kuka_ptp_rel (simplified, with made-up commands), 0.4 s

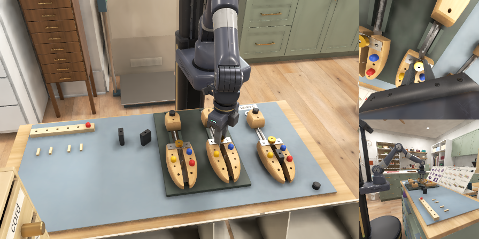R joints 20 49 67 0 64 126, 573 -183 80, 0 0 -100, -56 83 0, 23. Torso joints 541. Base. Camera 1218 -551 766, -72 25 -64, 32 95 1

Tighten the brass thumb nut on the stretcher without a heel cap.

PTP_REL {A1 0.11, A2 -0.17, A3 0.34, A4 0.24, A5 -0.22, A6 36.48}
GRIP(14.2)
